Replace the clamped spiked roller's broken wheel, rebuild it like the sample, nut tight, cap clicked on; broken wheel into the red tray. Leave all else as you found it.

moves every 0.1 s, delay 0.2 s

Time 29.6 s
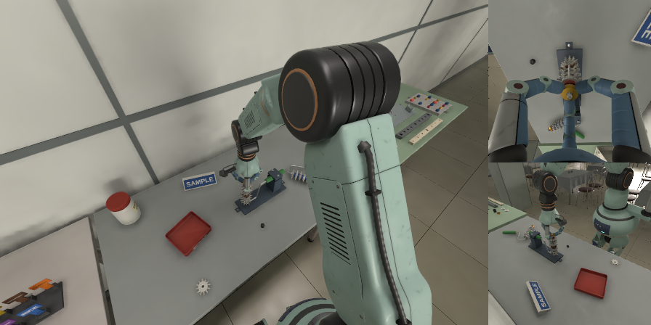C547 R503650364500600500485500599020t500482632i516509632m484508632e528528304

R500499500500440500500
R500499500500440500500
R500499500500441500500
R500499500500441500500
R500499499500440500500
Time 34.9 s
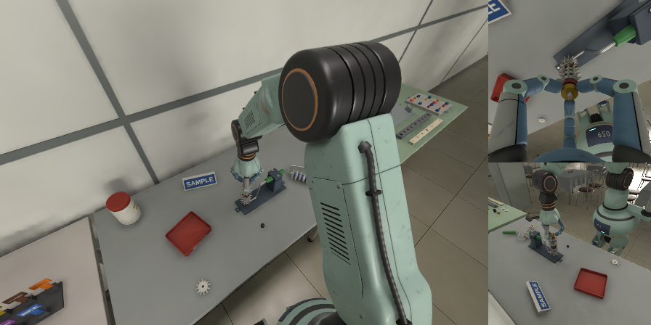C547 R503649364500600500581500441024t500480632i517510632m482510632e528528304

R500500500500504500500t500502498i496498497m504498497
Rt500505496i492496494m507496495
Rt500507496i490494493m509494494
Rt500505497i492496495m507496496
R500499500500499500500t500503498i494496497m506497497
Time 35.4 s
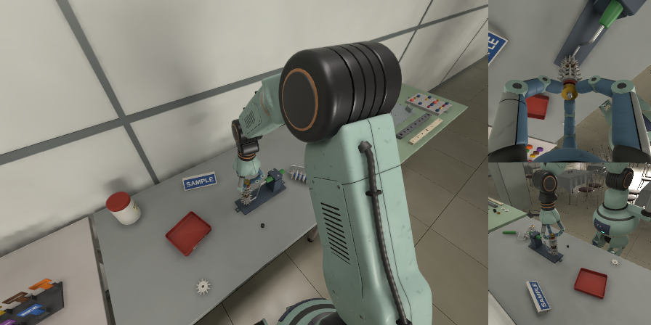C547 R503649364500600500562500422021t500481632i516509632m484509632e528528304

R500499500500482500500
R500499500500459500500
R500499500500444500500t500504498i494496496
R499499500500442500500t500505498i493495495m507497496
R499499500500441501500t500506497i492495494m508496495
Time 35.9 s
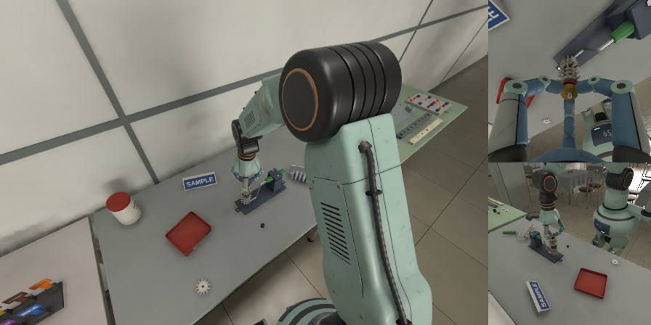C547 R503649364500600500588500453021t500481632i516509632m484509632e528528304

R500499500500441501500i491494494m509496495
R500499500500440500500m509495494
R500499500500441500500
R500499500500440500500i492494494
R500499500500440500500
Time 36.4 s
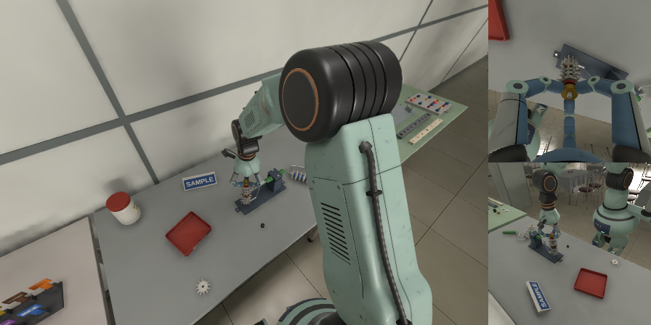C547 R503649364500600500582500557020t500482632i515509632m484509632e528528304

R500499500500441500500
R500499500499440500500
R500499499499440500500
R500499500500441500500
R500498500500440500500
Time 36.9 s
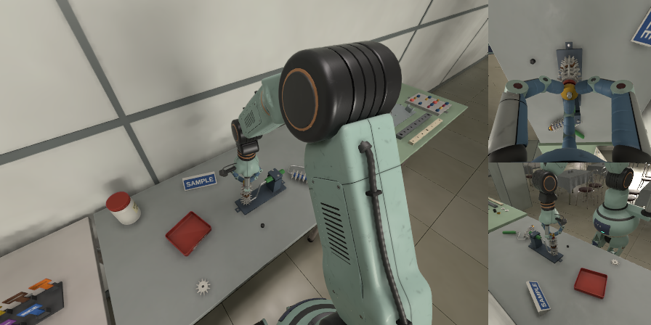C547 R503649364500600500485500599020t500482632i515509632m484508632e528528304

R500498500500441500500
R500499500500440501500
R500498500500440501500
R500498500500439500500i492493494m509497494
R500498500500440500500
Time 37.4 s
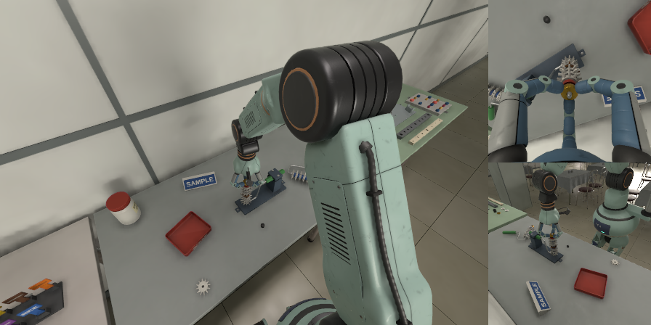C547 R503649364499600500405499531020t500482632i515509632m484508632e528528304

R500498500500441500500
R500498500500441500500
R500498500500440500500
R500498500500441500500
R500498500500441500500
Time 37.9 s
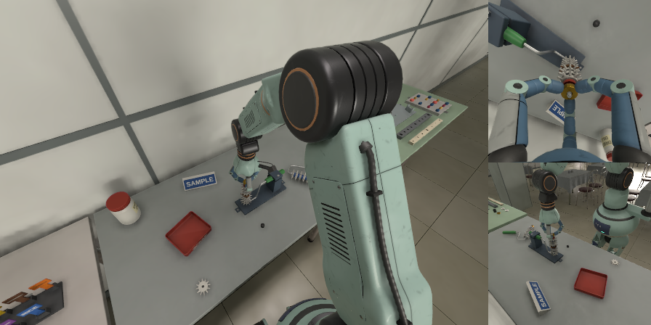C547 R503649364500600500430500428020t500482632i516508632m485509632e528528304

R500498500500441500500
R500498500500458500500
R500498500500483500500
hold
hold
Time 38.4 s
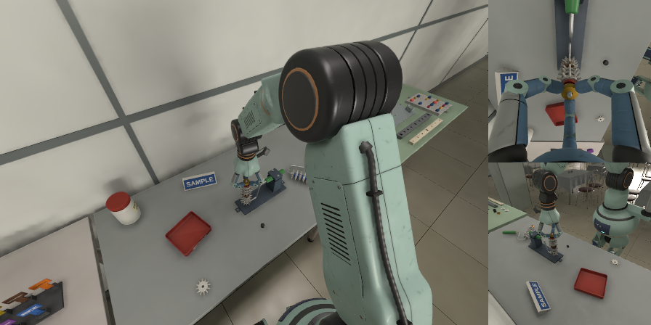C547 R503649364500600500516500401020t500482632i516508632m485509632e528528304

Rt500504498i494496496m505497497
Rt500501499i498499499m501499499
Rt500498500i501501500m499501500
Rt500496500i503501500m497502500
Ri503501499
hold
Ri501501500
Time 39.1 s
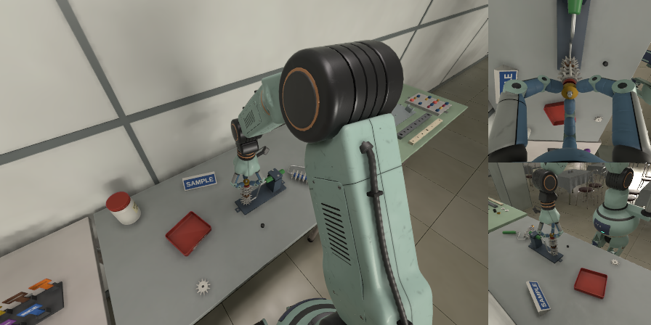C547 R503648364500600501516501401025t500479632i518510633m483510632e528528304

hold
R500500500500507500500i500501500m499500500
R500500500500529500500
R500500500500550500500
R500501500500557500500
R500501500500559500500
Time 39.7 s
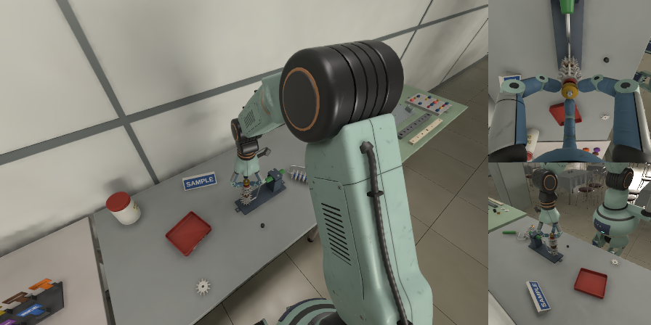C547 R503648364500600500497500400029t500477632i520511632m481511632e528528304

R500500500500560500500
R500500500500560500500
R500500500500559500500
R500500500500559500500
R500500500500560500500
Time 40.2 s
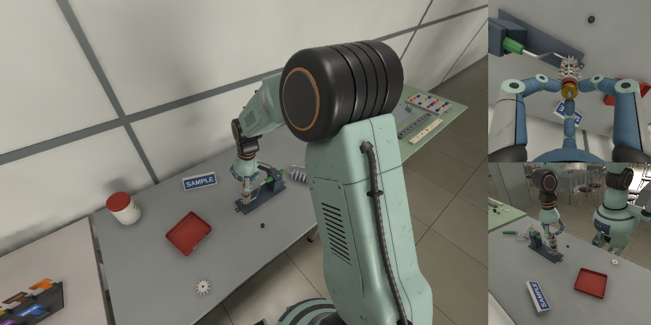C547 R503649364500600500410500457029t500477632i520511632m480511632e528528304

R500500500500559499500
R500500500500560499500
R500500500500558500500
R500500500500559500500
R500500500500559500500
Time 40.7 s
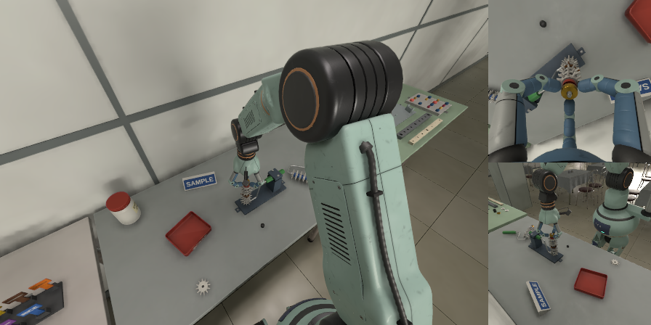C547 R503649364500600500421500562029t500477632i520511632m480511632e528528304

R500501500500559500500
R500501500500558500500
R500500500500560500500
R500500500501560500500
R500500500500559499500
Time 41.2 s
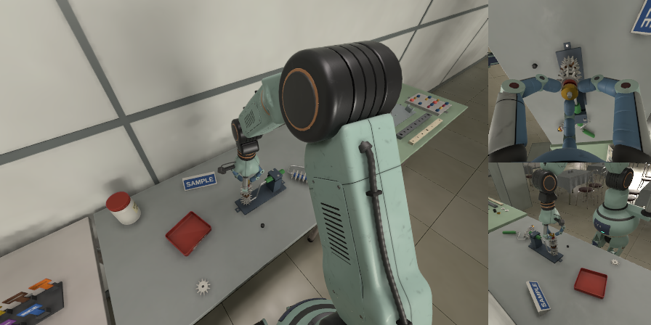C547 R503649364500600500520500598029t500477632i520511632m480511632e528528304

R500500500500560499500
R500500500500560500500
R500500500501560500500
R500500500500560500500
R500500500500559500500t500505500i496498500m504498500
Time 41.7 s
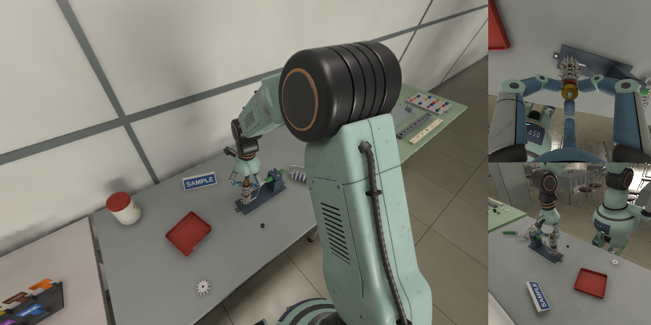C547 R503649364500600500597500526029t500477632i520511632m480511632e528528304

R500500500500560499500
R500500500500553499500t500505500i496498500m504498500
R500501500500530500500t500499500i496498500m504498500
R500501500500510500500t500501499i497498498m503498498
Rt500504497i494497496m506496496
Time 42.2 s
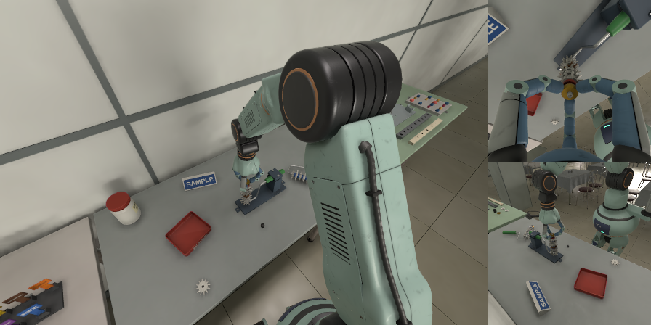C547 R503649364500600500569500427022t500481633i517510633m483510633e528528304

Rt500507495i491495493m509495493
R500500500t500506496
Rm508495495
R500499500500492500500i491496495
R500499500500470500500
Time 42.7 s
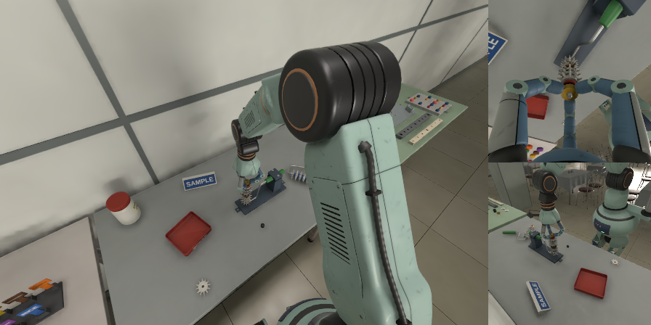C547 R503649364500600500562500421020t500482631i516508631m485509631e528528304

R500499500500451500500
R500499500500442501500
R500499500500441501500
R500499500500440500500
R500499500500440500500
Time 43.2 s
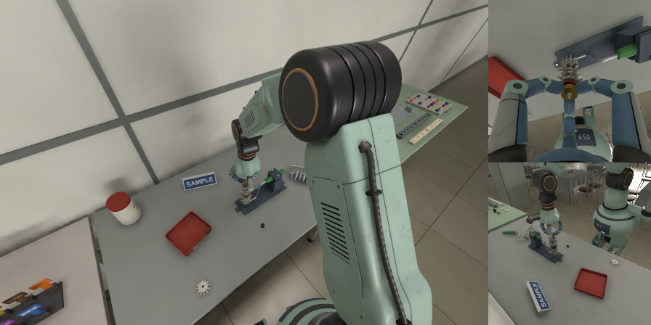C547 R503649364500600500599500483020t500482631i515509631m484508632e528528304

R500499500500440500500
R500499500500441501500
R500499499500440501500
R500499499500440500500
R500498500500440500500
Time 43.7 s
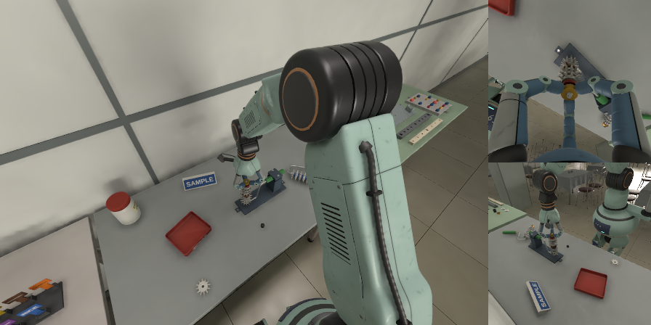C547 R503649364500600500559500581020t500482631i515509631m484508632e528528304

R500498500499440500500
R500499500500441500500t500505497i493494494m509496494
R500499500500441500500
R500498500500440500500
R500498500500440500500
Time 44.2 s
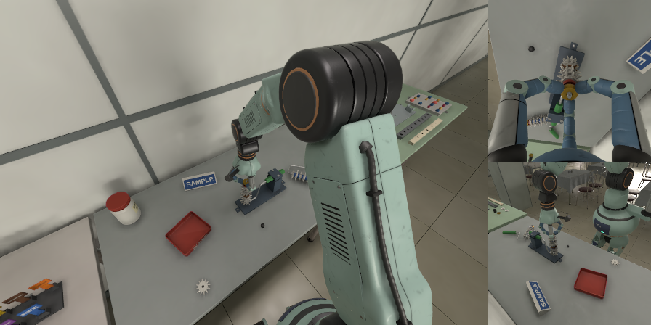C547 R503649364500600500454500589020t500482632i515509631m484509632e528528304

R500498499500440500500
R500498499500441500500
R500498500499440500500
R500498500499440500500
R500498500500441501500
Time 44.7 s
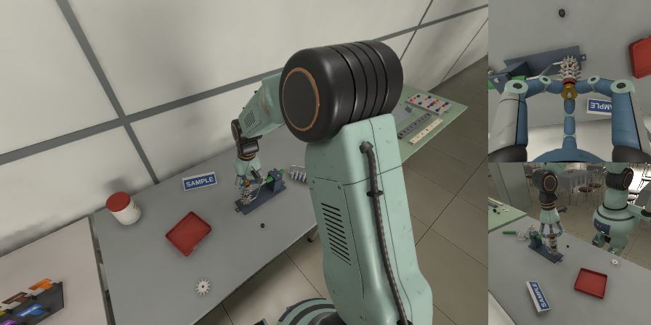C547 R503649363500600500400500497020t500482632i516508631m485509632e528528304

R500498500500441501500
R500498500500441500500
R500498500500441500500
R500498500500441500500
R500498500500447501500i491496495m507495495
